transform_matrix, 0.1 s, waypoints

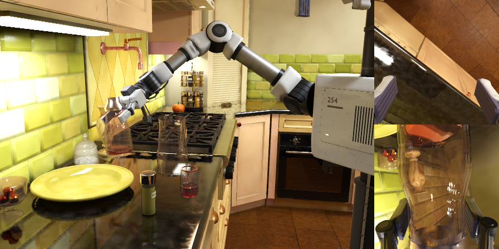R 721 -401 256, 76 47 -45, -44 88 17, 65. L 564 246 515, 0 0 -100, 0 100 0, 96. Camera 1026 628 451, -47 -86 -20, -88 48 0
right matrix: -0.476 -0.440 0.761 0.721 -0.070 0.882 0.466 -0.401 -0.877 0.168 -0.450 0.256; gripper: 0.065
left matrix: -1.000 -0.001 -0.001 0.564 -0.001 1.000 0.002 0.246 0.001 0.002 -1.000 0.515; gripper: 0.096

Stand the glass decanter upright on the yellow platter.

right matrix: -0.430 -0.462 0.776 0.753 -0.172 0.885 0.432 -0.433 -0.886 0.052 -0.460 0.233; gripper: 0.050
left matrix: -1.000 -0.001 -0.001 0.563 -0.001 1.000 0.001 0.246 0.001 0.001 -1.000 0.515
